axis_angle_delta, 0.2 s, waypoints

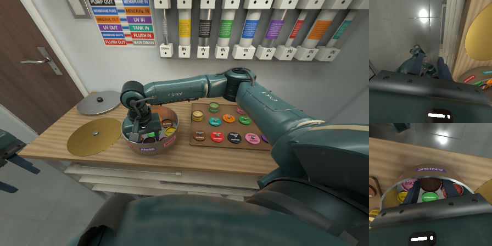R 425 -41 865, 0 0 -100, 16 99 0, 55. L 383 265 950, -1 0 -100, 71 -70 0, 36. Base. Head -26 44. Camera 103 -36 1252, 64 -31 -70, -44 -90 0

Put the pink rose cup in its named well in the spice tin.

right position: 0.0 -0.3 4.4; gripper: 5.4
base: 0.0 0.0 0.0
